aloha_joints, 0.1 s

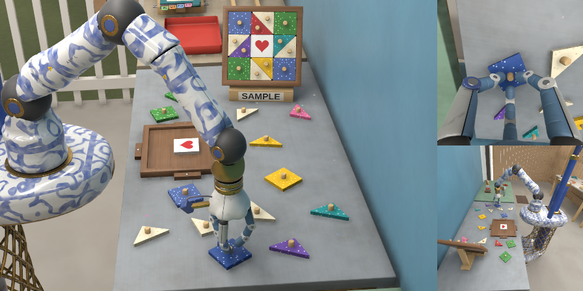R joints 21 45 -12 93 13 43 -108, 500 -246 38, 0 1 -100, 36 93 0, 21, tips 0 -18 147, 16 9 147, -16 9 146. Torso joints 572. Base. Camera 432 -1361 991, 4 85 -53, 100 -6 -2
[0.359, 0.791, -0.214, 1.632, 0.230, 0.748, -1.884, 0.15, 0.000, -0.018, 0.147, 0.016, 0.009, 0.147, -0.016, 0.009, 0.146, 0.572, 0.000, 0.000, 0.000]

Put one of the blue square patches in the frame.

[0.365, 0.814, -0.206, 1.633, 0.234, 0.722, -1.888, 0.09, 0.000, -0.014, 0.146, 0.012, 0.007, 0.146, -0.012, 0.007, 0.146, 0.572, 0.000, 0.000, 0.000]
